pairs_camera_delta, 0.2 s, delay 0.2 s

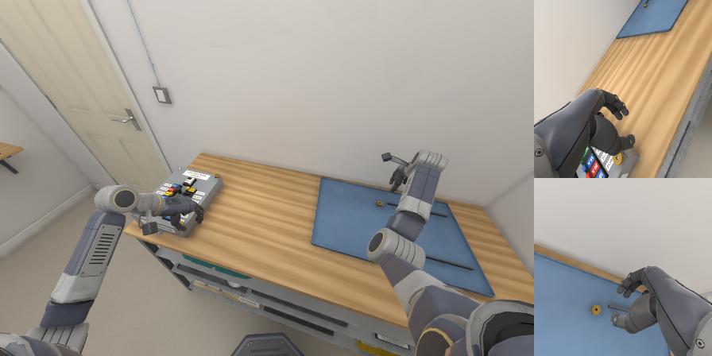R 529 34 745, 0 73 68, 55 -57 61, 35, tips 15 22 125, 24 72 126, 6 72 126, -10 40 66, -22 39 59. L -262 157 613, 0 73 68, -75 45 -48, 35, tips 15 -22 125, 24 -72 125, 6 -72 125, -10 -41 65, -21 -39 59. Base. Head -3 43. Camera 672, 0 -73 -68

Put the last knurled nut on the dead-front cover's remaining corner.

R: position x=-2 y=+16 z=+17 grip=+1 thumb thumb_x=+0 thumb_y=+0 thumb_z=+0 index index_x=+0 index_y=+0 index_z=+0 middle middle_x=+0 middle_y=+0 middle_z=+0 ring ring_x=+0 ring_y=+0 ring_z=+0 little little_x=+0 little_y=+0 little_z=+0 | L: position x=-1 y=+0 z=+1 thumb thumb_x=+0 thumb_y=+1 thumb_z=+0 index index_x=+0 index_y=-1 index_z=+0 middle middle_x=-1 middle_y=+0 middle_z=+0 ring ring_x=+0 ring_y=+0 ring_z=+0 little little_x=+1 little_y=+0 little_z=+0 | base forward=+0 left=+0 turn_left=+0.0
